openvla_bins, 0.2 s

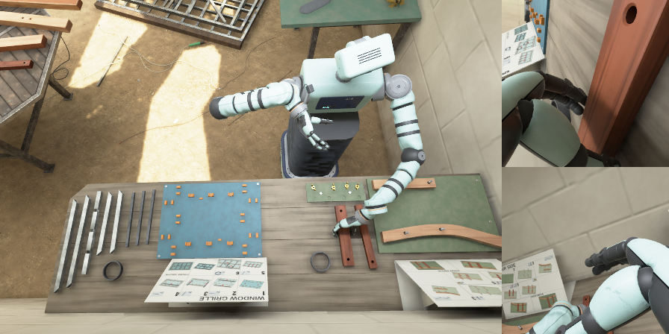R 267 -113 956, 93 31 20, -24 91 -33, 81, tips 13 -10 103, 18 89 104, 3 90 105. L 413 296 1223, 6 81 59, 100 -5 -4, 60, tips 13 -3 104, 20 -76 106, 6 -75 106. Base. Camera 2136, -5 -36 -93

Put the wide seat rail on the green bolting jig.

128 128 128 128 128 128 255 128 128 128 128 128 128 128 128 128 128 129 130 128 128 128 192 128 128 128 128 128 128 128 128 128 128 128 128
